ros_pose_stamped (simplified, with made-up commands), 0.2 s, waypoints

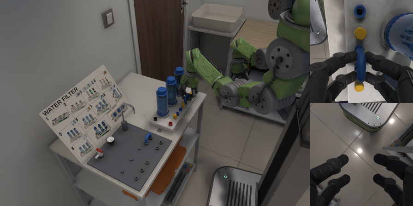R 186 -425 -4, -15 21 -97, 83 56 0, 38, tips 18 -27 147, 18 27 146, -18 27 147, -18 -27 147. L 445 -147 72, 11 -1 -99, 98 -17 11, 6, tips 18 10 146, 18 -12 146, -18 -12 146, -18 10 145. Base. Camera 226 837 912, 29 -69 -66, -94 -34 -5
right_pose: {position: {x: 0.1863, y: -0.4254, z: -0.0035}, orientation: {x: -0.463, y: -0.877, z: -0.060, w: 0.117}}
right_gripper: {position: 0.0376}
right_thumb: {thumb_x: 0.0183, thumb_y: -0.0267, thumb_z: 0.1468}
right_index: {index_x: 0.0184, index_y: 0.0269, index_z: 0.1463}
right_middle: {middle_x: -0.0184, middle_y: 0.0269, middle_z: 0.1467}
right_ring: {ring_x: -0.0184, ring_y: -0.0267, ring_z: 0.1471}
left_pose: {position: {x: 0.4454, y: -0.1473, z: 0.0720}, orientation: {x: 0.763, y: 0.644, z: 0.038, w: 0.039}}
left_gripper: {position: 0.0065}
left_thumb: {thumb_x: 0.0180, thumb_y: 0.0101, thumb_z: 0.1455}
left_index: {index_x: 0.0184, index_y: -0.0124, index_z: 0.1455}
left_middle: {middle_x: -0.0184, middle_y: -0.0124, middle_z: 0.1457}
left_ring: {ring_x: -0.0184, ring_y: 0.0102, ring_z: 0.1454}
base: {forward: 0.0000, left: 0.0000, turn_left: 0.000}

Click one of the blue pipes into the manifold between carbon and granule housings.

right_pose: {position: {x: 0.1872, y: -0.4257, z: -0.0039}, orientation: {x: -0.463, y: -0.876, z: -0.060, w: 0.118}}
right_gripper: {position: 0.0379}
right_index: {index_x: 0.0184, index_y: 0.0271, index_z: 0.1467}
right_middle: {middle_x: -0.0184, middle_y: 0.0268, middle_z: 0.1468}
right_ring: {ring_x: -0.0184, ring_y: -0.0266, ring_z: 0.1472}
left_pose: {position: {x: 0.4440, y: -0.1460, z: 0.0578}, orientation: {x: 0.763, y: 0.644, z: 0.038, w: 0.040}}
left_gripper: {position: 0.0000}
left_thumb: {thumb_x: 0.0181, thumb_y: -0.0098, thumb_z: 0.1356}
left_index: {index_x: 0.0184, index_y: 0.0176, index_z: 0.1285}
left_middle: {middle_x: -0.0184, middle_y: 0.0180, middle_z: 0.1285}
left_ring: {ring_x: -0.0184, ring_y: -0.0188, ring_z: 0.1284}
base: {forward: 0.0000, left: -0.0001, turn_left: 0.000}
